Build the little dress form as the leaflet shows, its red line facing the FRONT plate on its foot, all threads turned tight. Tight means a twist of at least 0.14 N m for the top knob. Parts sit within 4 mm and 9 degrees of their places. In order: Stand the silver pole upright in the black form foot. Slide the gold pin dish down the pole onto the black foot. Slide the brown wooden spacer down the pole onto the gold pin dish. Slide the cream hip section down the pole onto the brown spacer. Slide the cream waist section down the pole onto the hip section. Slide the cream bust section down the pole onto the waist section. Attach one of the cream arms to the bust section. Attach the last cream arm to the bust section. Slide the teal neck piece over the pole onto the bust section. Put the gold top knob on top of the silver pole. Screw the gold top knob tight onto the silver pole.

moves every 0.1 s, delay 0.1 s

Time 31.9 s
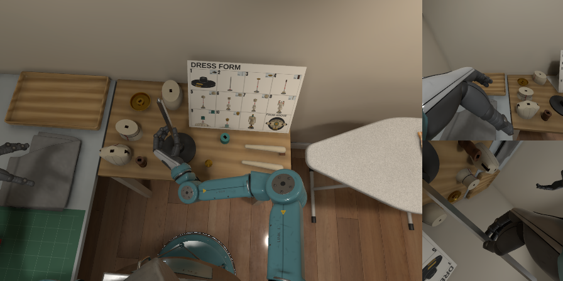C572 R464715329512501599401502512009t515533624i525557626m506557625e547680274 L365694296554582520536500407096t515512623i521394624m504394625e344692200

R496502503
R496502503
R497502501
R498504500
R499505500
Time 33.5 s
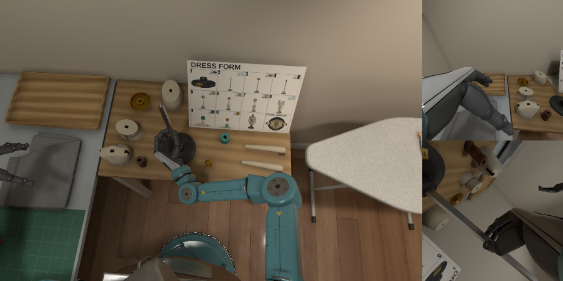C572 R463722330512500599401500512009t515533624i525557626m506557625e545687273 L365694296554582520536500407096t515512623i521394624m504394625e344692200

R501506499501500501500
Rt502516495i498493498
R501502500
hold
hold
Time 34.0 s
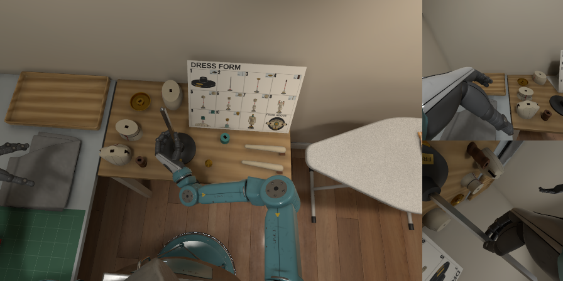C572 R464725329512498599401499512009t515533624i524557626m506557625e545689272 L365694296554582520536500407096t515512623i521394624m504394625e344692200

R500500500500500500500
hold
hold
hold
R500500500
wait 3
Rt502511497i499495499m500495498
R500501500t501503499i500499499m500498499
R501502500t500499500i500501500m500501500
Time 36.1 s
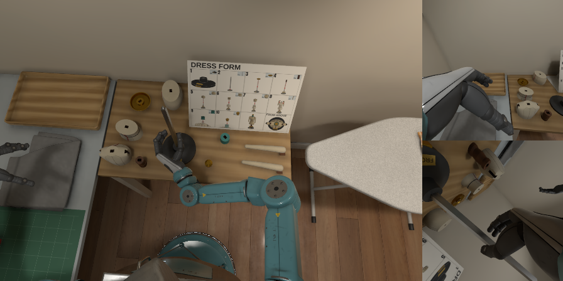C572 R464725329512499599401499512033t515523625i524571625m506570625e545690272 L365694296554582520536500407096t515512623i521394624m504394625e344692200

Rt500501500i500499500
hold
hold
R499500497
R498500488
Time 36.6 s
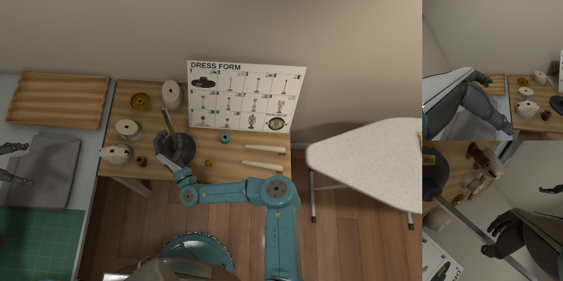C572 R464725329512498599401499512032t515523625i524570625m506570625e545690272 L365694296554582520536500407096t515512623i521394624m504394625e344692200

R497500478
R497501470499500500500e504515493
R497501468498501502500e504518491
R501499476493504508500
R507498488487507514500
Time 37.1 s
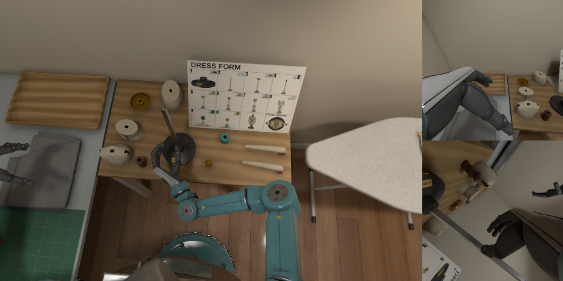C572 R462726316513501599401497513032t515523625i524570625m506570625e547695269 L365694296554582520535500407096t515512623i521394624m504394625e344692200

R516499497482508518500
R525499501480509520500
R534499502479509521500
R540500502480509521500e538496488
R545499502480509520500e543492485
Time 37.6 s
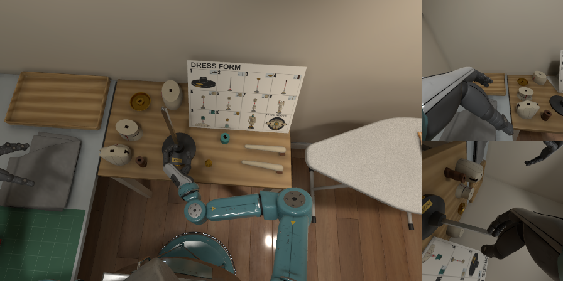C572 R475727315520540589410472533032t515523625i524570625m506570625e556698264 L365694296554582520535500407096t515512623i521394624m504394625e344692200

R549499501480510520500e547489480
R553499499480510521500e550486474
R556499498480509521500e551482469
R558499496480509520500e551478463
R558498493479509520500e548474458
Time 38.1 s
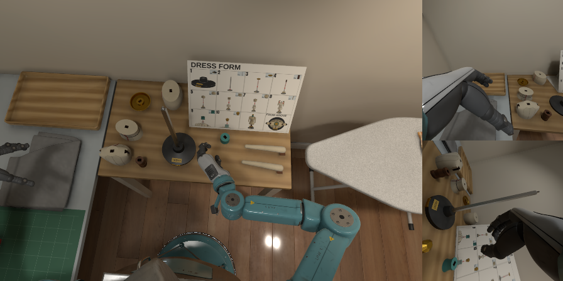C572 R502728313511575565431459560032t515523625i524570625m506570625e581692253 L365694296554582520535500407096t515512623i521394624m504394625e344693200

R559496490479509521500e543470454
R560496487480510520500e539468450
R560496484480510520500
R558495482480509520500
R551494481482508518500
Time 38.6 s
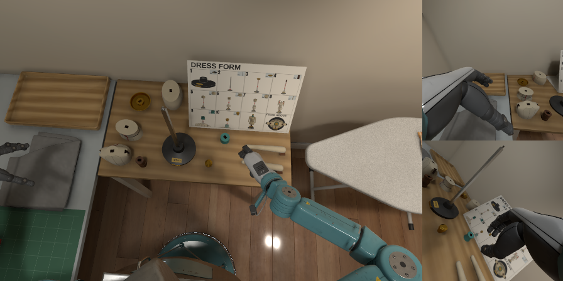C572 R532726305488594533459465584032t515523625i524570625m506570625e603676228 L365694296554582520535500407096t515512623i521394624m504394625e344692200

R544494481484507516500
R540495480485507515500
R539495479485507514500
R538494477485506514500
R538493475485506515500
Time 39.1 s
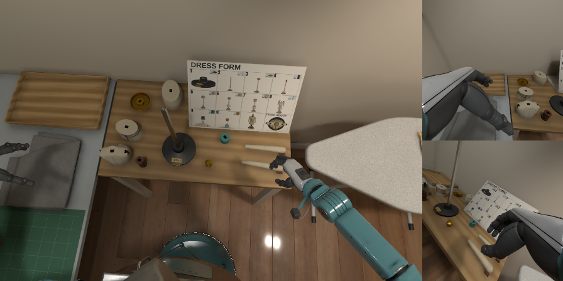C572 R554723294464593510478481596032t515523625i524570625m506570625e609665206 L365694296554582520535500407096t515512623i521394624m504394625e344692200

R538492473485506515500
R533492475487505514500
R525493480490504511500
R515496488494502507500
R506498495
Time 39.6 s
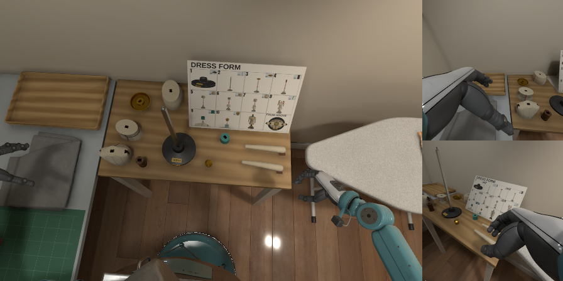C572 R570719281444583495490499599032t515523625i524570625m506570625e608661192 L365694296554582520536500407096t515512623i521394624m504394625e344692200

hold
hold
B501500500
B507504500
B519510501
B532517501
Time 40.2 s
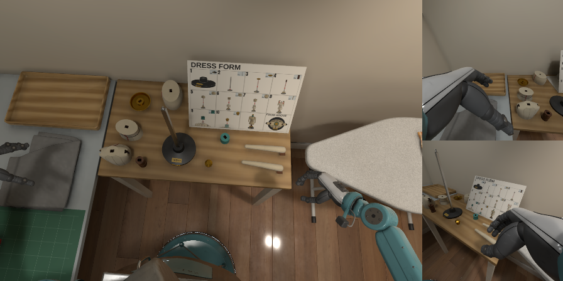C572 R570719281443582495490499599032t515523625i524570625m506570625e607661192 L365694296554582521536500407096t515512623i521394624m504394625e344692201

R498501503 B542523501
B548527501
B550527502
B548526502
B542522501
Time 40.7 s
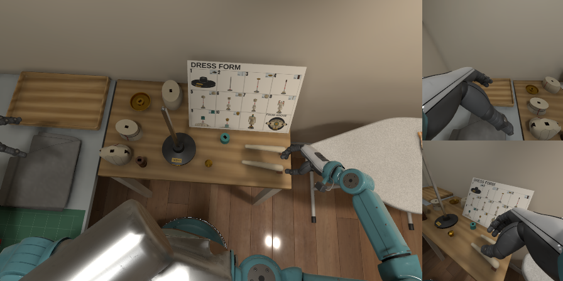C572 R558719305443582494489500599032t515524625i524570625m506570625e597661216 L353694320554582521536500407096t515512623i521394624m504394625e333692224

B532517501
B519510500
R501500498500501500500
hold
hold
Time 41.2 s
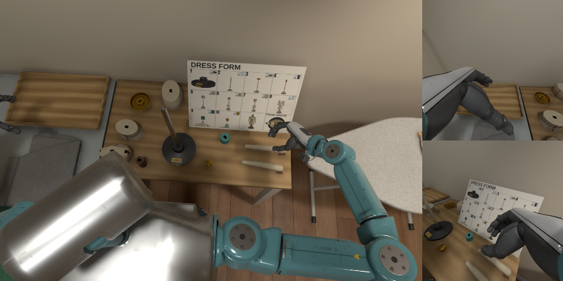C572 R551719322443582494489500599032t515524625i524570625m506570625e590661232 L346694335554582520536500407096t515512623i521394624m504394625e326692239

hold
R499500501
hold
hold
hold
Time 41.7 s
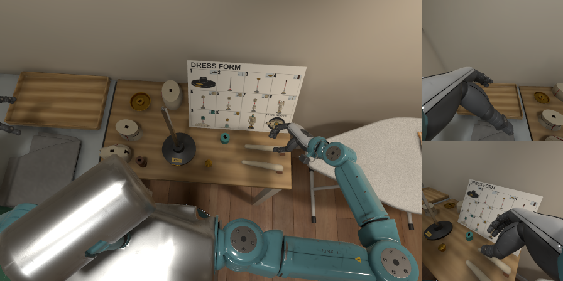C572 R552719321443582494490500599032t515524625i524570625m506570625e590661231 L347694334554582521536500407096t515512623i521394624m504394625e326692239

hold
hold
Li499500500m500510500
Li497500500m500534493
Li495500500m501555471
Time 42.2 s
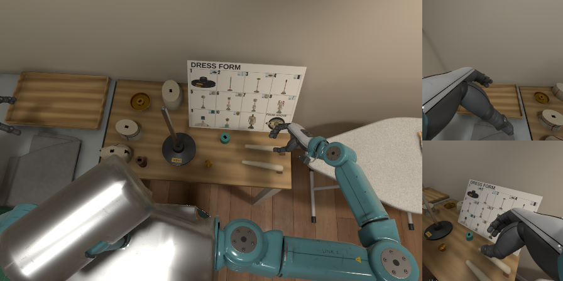C572 R552719321443582494490500599032t515524625i524570625m506570625e590661231 L347694334553582521536500407096t515512623i521394624m504399625e326692239

Li495500500m502550457
Lm502529460
hold
hold
Lm500500495
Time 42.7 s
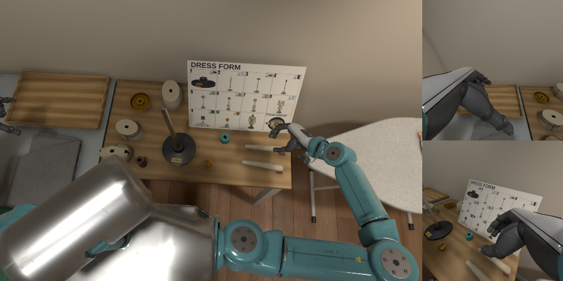C572 R552719321443582494490500599032t515524625i524570625m506570625e590661231 L346694334553582521536500407072t515512623i515395624m506456579e326692239

Lm500500496
hold
hold
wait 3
L507506506500499498500t500498501i500506502
L514513513500498496500t500493502i500513502
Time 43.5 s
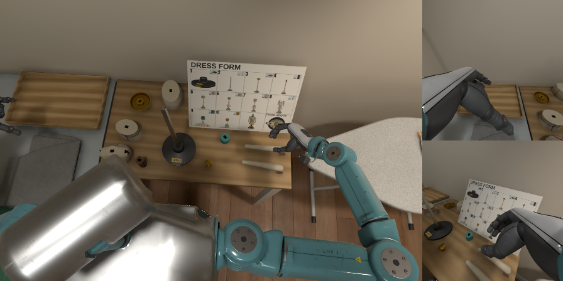C572 R552719321443582494490500599032t515524625i524570625m506570625e590661231 L346694334553582521536500407072t515512623i515395624m506456574e326692239

L522521522500497494500t500488501i500516501
L528527529501497493500t500488501i500512500
L533531534501497492500t500490500i500509499
L535532535500498492500i500511500
L529527529i500511500
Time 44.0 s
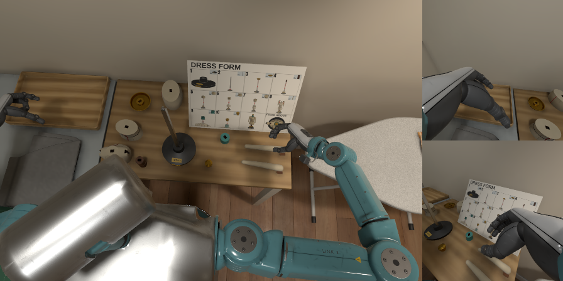C572 R552719321443582494490500599032t515524625i524570625m506570625e590661231 L359705347561576523540496408050t515499626i515412625m506456574e325691244

L522520522500500497500t500498498i500505500e492476522
L518516518500501497500t500493499i500503500e492471521
L516516517500501497500t500490500e496478523
L516517517500501498500t500489500e504506522
L517518518500502499500t500496500i500507499m500500499e512533520
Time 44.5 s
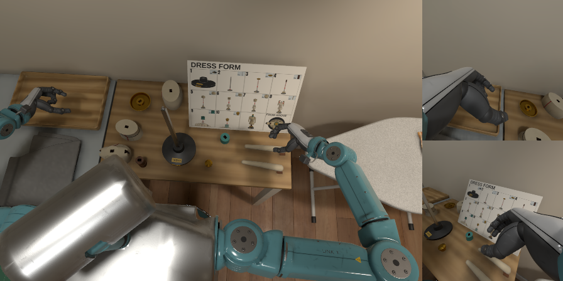C572 R552719321443582494490500599032t515524625i524570625m506570625e590661231 L371716358566572522539492408036t515491624i515422625m506456574e322679257

L520520519499503499500t500501500i499500500m501500500e518542522
L522521521499504499500t500498500i500499500
L528526526500506500500t501491499i501506499m500500499
L535533531500509502500t500498500i500499500m499500500
L539537533501511504500t500499500
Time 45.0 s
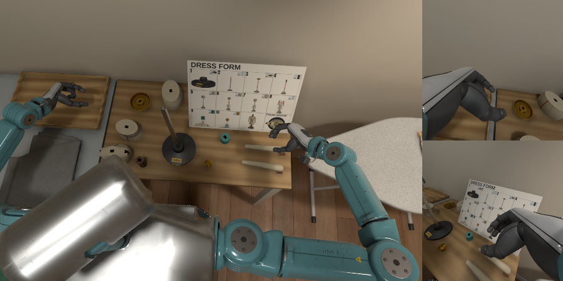C572 R552719321443582494490500599032t515524625i524570625m506570625e590661231 L383727369569571517532491406028t515484624i515425625m507456574e331697270

L539538531502512506500m500500501
L538538526503514508500
L536538522504514510500
L530534516504511509500
L523529509503508507500
